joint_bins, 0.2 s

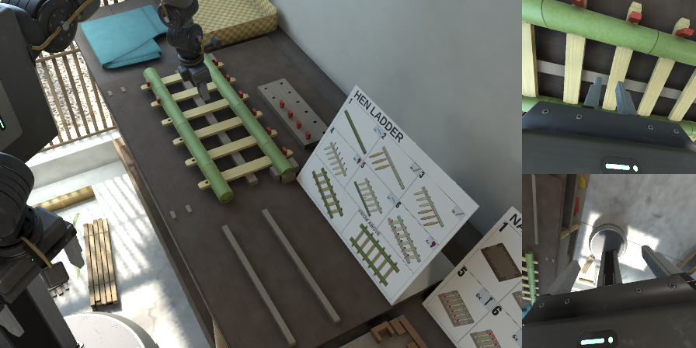R joints 120 17 -95 130 -74 24 -154, 373 -100 423, 0 0 -100, 0 -100 0, 110. L joints 5 99 -97 96 8 -6 -35, 82 715 81, 10 15 -98, 83 -56 0, 26. Torso joints 920. Base. Camera 818 -300 1092, -32 59 -74, 88 48 0

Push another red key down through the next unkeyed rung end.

128 128 128 128 128 128 128 255 137 124 152 111 95 141 129 60 128 128 128 128
